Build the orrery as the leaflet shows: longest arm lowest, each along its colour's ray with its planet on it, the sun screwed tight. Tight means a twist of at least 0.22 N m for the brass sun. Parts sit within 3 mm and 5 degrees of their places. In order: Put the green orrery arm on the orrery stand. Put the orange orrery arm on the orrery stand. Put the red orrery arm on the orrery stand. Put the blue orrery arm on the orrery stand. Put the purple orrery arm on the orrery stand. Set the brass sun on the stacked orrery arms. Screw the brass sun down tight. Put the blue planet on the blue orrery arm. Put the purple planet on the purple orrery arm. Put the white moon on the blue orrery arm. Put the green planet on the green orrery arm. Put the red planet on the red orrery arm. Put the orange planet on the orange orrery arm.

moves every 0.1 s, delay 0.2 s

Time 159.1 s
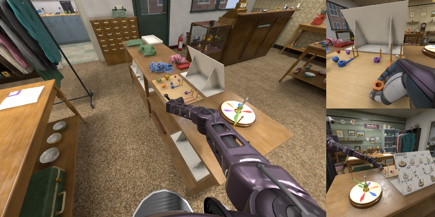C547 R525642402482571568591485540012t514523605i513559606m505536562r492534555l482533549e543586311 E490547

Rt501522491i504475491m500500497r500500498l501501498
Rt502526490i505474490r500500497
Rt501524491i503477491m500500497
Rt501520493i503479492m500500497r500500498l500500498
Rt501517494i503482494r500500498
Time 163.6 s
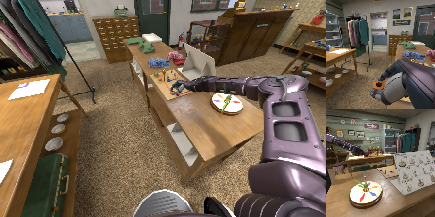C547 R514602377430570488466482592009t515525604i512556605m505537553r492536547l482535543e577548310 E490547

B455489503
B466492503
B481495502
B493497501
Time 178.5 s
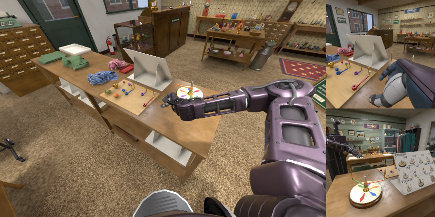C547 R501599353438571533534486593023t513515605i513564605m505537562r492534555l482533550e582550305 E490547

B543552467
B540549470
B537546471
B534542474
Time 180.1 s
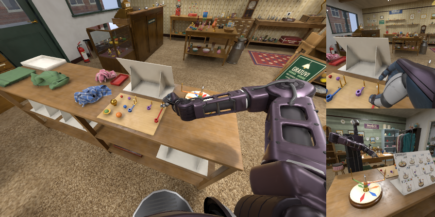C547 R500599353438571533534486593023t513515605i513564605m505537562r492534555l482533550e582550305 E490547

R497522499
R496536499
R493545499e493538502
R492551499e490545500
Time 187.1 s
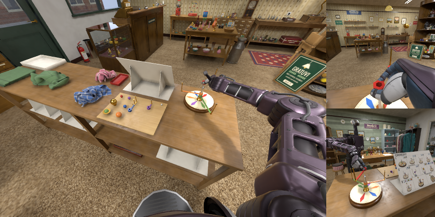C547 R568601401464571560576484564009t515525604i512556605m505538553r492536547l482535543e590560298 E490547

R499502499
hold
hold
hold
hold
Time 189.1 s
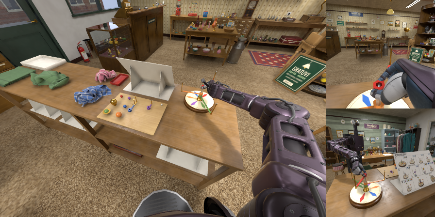C547 R568612402467572561573479565009t515526604i513556605m505538553r492536547l482535543e587566299 E490547

R499516498e495507501
R499512497e496505501
R499509497e497504501
hold
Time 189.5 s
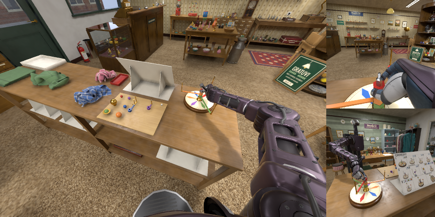C547 R568620402467572561573479565009t515526604i512556605m505538553r492536547l482535543e585570300 E490547

hold
hold
R499498498500500500500t499521492i504476490
Rt499507498i501491498
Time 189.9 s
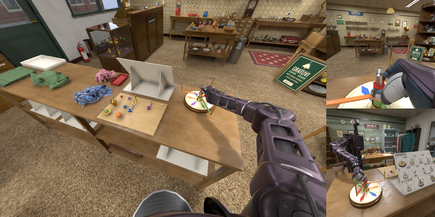C547 R568621402467572561573479565009t515526604i512556605m505538553r492536547l482535543e585571300 E490547

R498498498t500499500i499501500
Rt500497500i495502500
Rt500495500i498504499
Rt499489500i499507499m500499504r500500501l500500502
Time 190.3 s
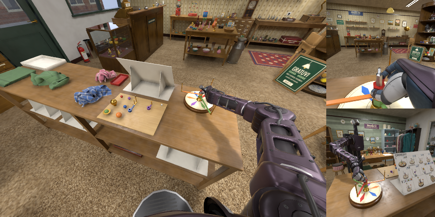C547 R568621402467572561573479565013t515524604i513560606m505538553r492536547l482535543e585571300 E490547

Rt498491500i499507499m500500505r500498505l500499503
Ri500503500m500500505r500499504l500498505
R500498498t499498500i500499500m500500505l500499503
R502494496m500499504r500500502l500500503
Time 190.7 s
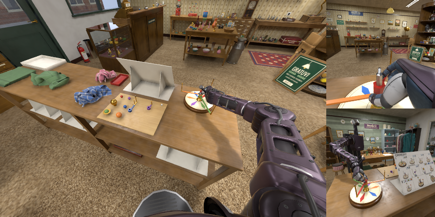C547 R568621402467572561573479565025t513515604i512567605m505538557r492534551l482534546e585571300 E490547

R505489493m500499503
R509488488r500500502
R512489484m500500501r500500502
R511491486
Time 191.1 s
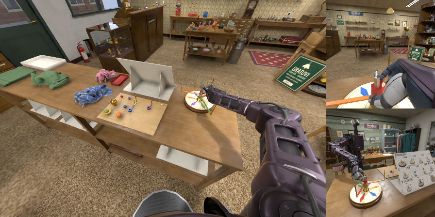C547 R571617399467572561573479565024t513514604i512565605m505536562r492534553l482534549e589569298 E490547

R508494490l501500501
R503497495r500500501
R500498498
R499499499l500499501
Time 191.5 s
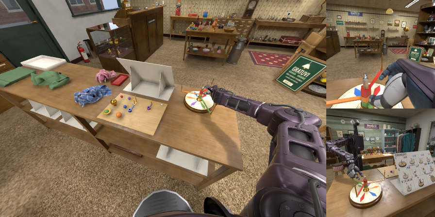C547 R574616396467572561573479565024t513514604i512565605m505537562r492534555l482534550e593567294 E490547

hold
hold
hold
R495489498t500503500i501497500l500500499
R488479497500499500500t500508499i501492499m500500499r500500499l500500498
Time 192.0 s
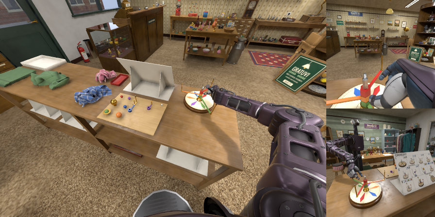C547 R574615395467572561573479565024t513514604i512565605m505537562r492534555l482533550e593567294 E490547

R474471495500497501500t500503500i501497500m499500500r500499500l500500499
R459470493500495501500t500499500i500501500l500500501e499486504
R446478491500493501500m500500501r500500501
R438488490499492501500
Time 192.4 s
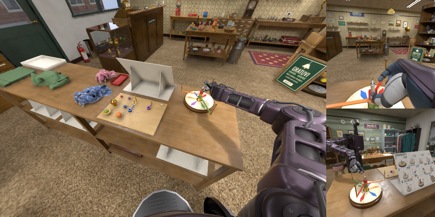C547 R561604393463572559570480569019t513517604i513561605m505537562r492533555l482533550e594563294 E490547

R436496490499492501500
R434499489500492501500e479503518
R435500489500492501500e476503519
R433499489499492501500e473502520
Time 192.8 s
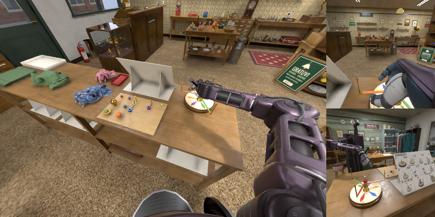C547 R538603390457572554563481575021t513516604i513563605m505537562r492534556l482533551e588563300 E490547

R435500489499493501500e470504520
R435500489499492501500e468504519
R435499489500492501500e465504518
R434500489500492501500e462505517
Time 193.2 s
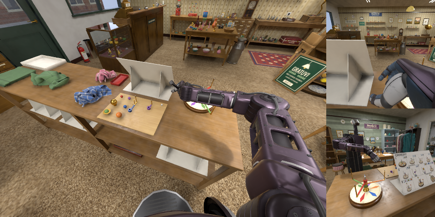C547 R511603385450572548555483582021t513516604i513563605m505537562r492534556l482533551e575564308 E490547

R436506489500493501500e460506515
R440512489499493501500
R446518490499493501500
R452524491500494501500
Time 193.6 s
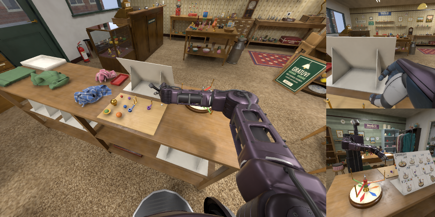C547 R482606381444572541545484588021t513516604i513563605m505537562r492534556l482533551e559567314 E490547

R458529493500495500500e465518501
R462534493500496500500e465519499
R463537493500496501500e464522496
R465539493500496501500e465524492
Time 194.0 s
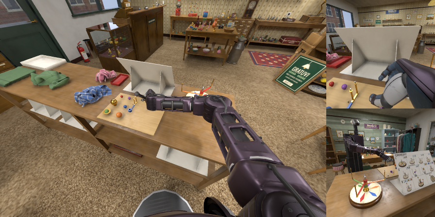C547 R466617378441572537539485591021t513516604i513563605m505537562r492534556l482533551e544575315 E490547

R468536494500496500500e466522490
R472533494500497500500e468520489
R479525496500498500500
R487516497500498500500
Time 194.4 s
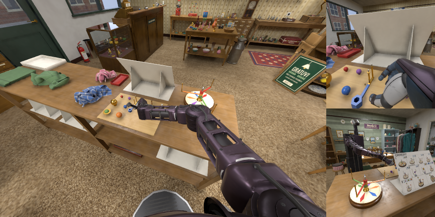C547 R452634376438571533534486593021t513516604i513563605m505537562r492534556l482533551e530584311 E490547

R494507498
hold
hold
hold
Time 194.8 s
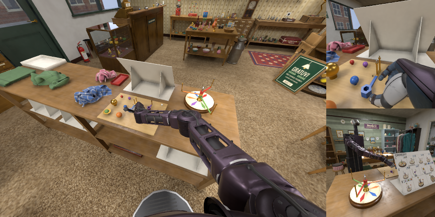C547 R449637375438571532533486593021t513516604i513563605m505537562r492534556l482533551e525587310 E490547

hold
R500500499
R501500500
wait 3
R490502501
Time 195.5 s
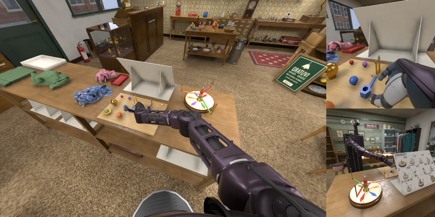C547 R450637376438571532533486593021t513516604i513563605m505537562r492534556l482533551e525587310 E490547

R481505503
R479507503
R484508502500501500500
R490509501
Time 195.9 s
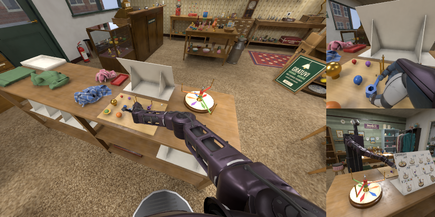C547 R444639377438571532532486594021t513516604i513563605m505537562r492534556l482533551e517588307 E490547

R494509500
R498506500
hold
Rt499499501
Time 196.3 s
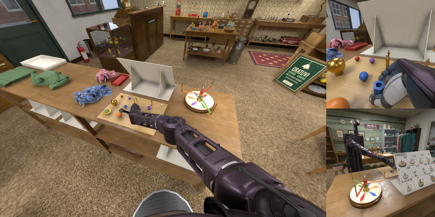C547 R441642378438571533533486593021t514516604i513563605m505537562r492534556l482533551e510589303 E490547

Rt498504501i499496501
hold
Rt499505500i500495500
Rt498506500i500493500
Rt498506500i500492500
